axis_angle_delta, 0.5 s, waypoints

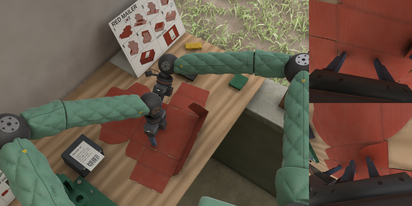R 751 -141 36, -34 40 -85, 56 -64 -53, 32. L 634 -97 16, -13 -11 -99, 65 -76 0, 80. Base. Camera 41 175 1149, 54 -23 -81, -40 -92 0

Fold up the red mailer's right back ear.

right position: 2.6 -3.3 3.3; rotation: -0.92 -0.39 0.07 9.5; gripper: 3.2
left position: -0.1 0.0 -1.4; rotation: -0.97 -0.04 0.23 0.2; gripper: 8.0
base: 0.0 0.0 0.0
